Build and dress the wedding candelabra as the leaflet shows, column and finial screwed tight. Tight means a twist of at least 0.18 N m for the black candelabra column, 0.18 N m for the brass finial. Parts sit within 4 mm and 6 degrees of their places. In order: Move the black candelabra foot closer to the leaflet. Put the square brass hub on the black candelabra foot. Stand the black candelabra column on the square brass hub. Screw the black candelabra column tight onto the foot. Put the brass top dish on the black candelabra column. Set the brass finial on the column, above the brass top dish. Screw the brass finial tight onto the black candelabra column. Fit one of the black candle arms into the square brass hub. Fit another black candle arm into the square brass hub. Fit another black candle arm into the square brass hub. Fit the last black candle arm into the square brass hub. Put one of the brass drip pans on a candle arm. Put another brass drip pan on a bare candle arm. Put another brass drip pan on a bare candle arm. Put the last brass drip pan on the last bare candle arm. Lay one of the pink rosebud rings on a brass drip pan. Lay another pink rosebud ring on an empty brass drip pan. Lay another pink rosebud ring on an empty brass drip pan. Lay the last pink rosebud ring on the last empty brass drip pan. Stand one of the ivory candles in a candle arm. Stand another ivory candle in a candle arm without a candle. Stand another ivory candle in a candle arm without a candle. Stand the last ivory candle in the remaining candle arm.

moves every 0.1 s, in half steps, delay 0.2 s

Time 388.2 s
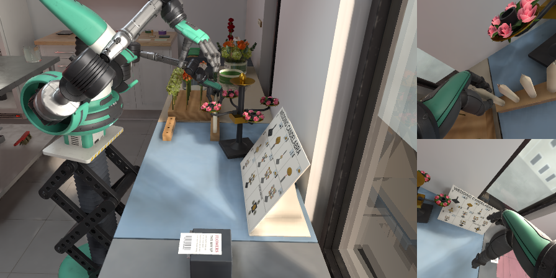C527 R492562506500600500597500476096t515488623i521606624m504606625r487607622l472604602e428552447 L509648645505600501402505482012t515466624i524439625m506439625r490459557l478459552e404589668

L564406502t501486496i499507498m500507497r499499499
L571408490499498502500t501484494i498509497m500508496
L573410478t501482494m500509496r499498499
L572412466500498500500
L569416454500498500500i499510497
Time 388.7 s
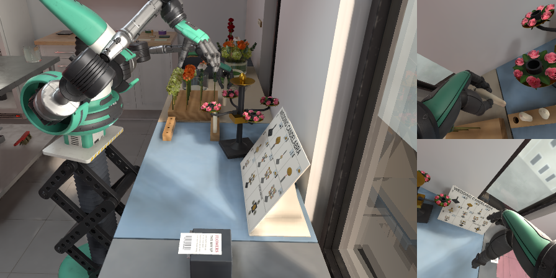C527 R492562506500600500597500476096t515488623i521606624m504606625r487607622l472604602e428552447 L525622644504600500402504481012t515466624i523439625m506440625r490458556l478458551e420589667

L569422445500496500500
L568428438
L567432432500498500500e589472450
Re503504499 L564438424500498500500e585466441
L562440419500498500500
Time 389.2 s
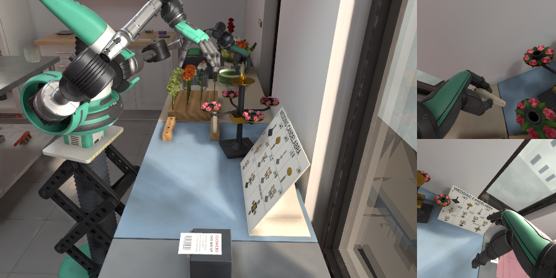C527 R492562506500600500597500476096t515488623i521606624m504606625r487607622l472604602e428552447 L542604632503600500402503479011t515466624i524439625m506440625r489457556l478458551e440586659

L561450416
L561448412500498500500t501488496i498506498m500506497l500500499
L558456408500496500500
L556462405t502485495i498507497m500508497
L551478409500498500500t502483494i498509497
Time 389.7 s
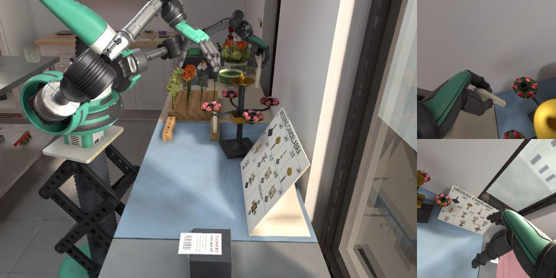C527 R492562506500600500597500476096t515488623i521606624m504606625r487607622l472604602e428553447 L560589608502600500403502476012t515466624i524439625m506440625r489457556l478458551e465576636

L543496421t502482493m499509496
L529506445
L514506476
hold
Lt501486495i499508497m501507497
